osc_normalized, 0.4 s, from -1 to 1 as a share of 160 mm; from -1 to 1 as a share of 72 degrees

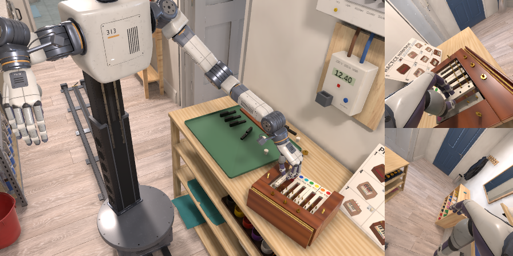R 390 -410 577, 0 0 -100, 94 -34 0, 96, tips 15 -12 123, 21 106 124, 4 106 125, -13 107 122, -28 104 102. L 704 317 135, 5 -3 -100, -100 -5 -4, 7, tips 15 -34 124, 23 -56 125, 6 -57 125, -10 -42 56, -22 -42 51. Base. Camera 1105 -556 1056, -58 53 -61, 67 74 0

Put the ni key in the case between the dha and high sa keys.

[0.000, 0.000, 0.000, 0.000, 0.000, 0.000, -1.00, 0.000, 0.000, 0.000, 0.000, 0.000, 0.000, 0.000, 0.000, 0.000, 0.000, 0.000, 0.000, 0.000, 0.000, 0.000, 0.005, 0.005, -0.022, -0.003, -0.001, -0.010, 1.00, 0.000, 0.000, 0.000, 0.000, 0.000, 0.000, 0.000, 0.000, 0.000, 0.000, 0.000, 0.000, 0.000, 0.000, 0.000, 0.000, 0.000, 0.000]
